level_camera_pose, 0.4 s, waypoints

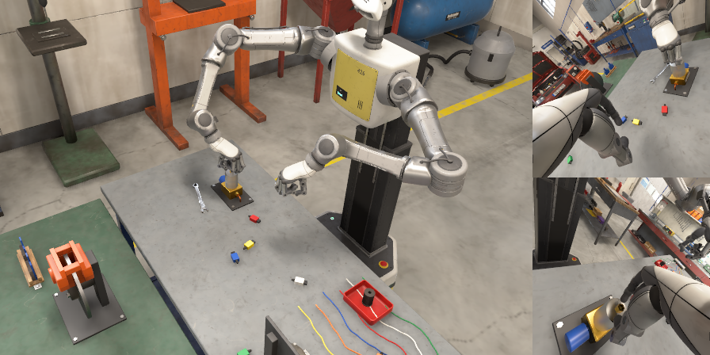R -101 1178 1480, -1 100 -1, 91 0 -41, 15, tips 16 29 122, 18 72 123, 7 47 80, -11 43 71. L 112 1071 1227, 0 100 0, 100 0 8, 12, tips 16 -31 122, 18 -70 123, 7 -47 80, -11 -44 71. Base. Camera 1299, 2 63 77, 100 -3 0
R475794620499600499591500459015t500500500i500500500m500500500r500500500 L528768557500600500600500508012t500500500i500500500m500500500r500500500 B500500500

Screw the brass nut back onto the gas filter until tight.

R475795620499600500590500544014r500500499 Li499500500r500500499
